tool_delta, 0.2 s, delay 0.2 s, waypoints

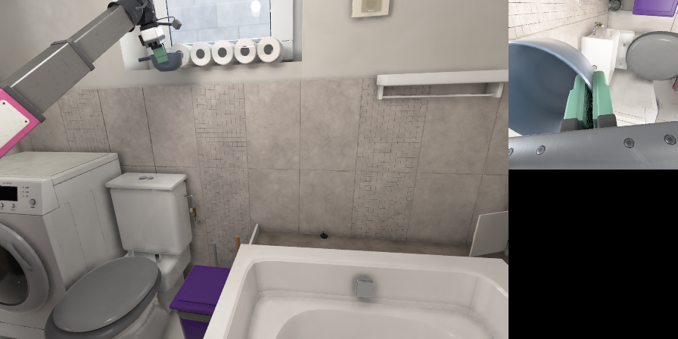R -337 -86 1092, 20 95 25, 3 25 -97, 5. Camera 754, -1 31 95, 100 4 0

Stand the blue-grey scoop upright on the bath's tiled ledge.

R581566580501499497495
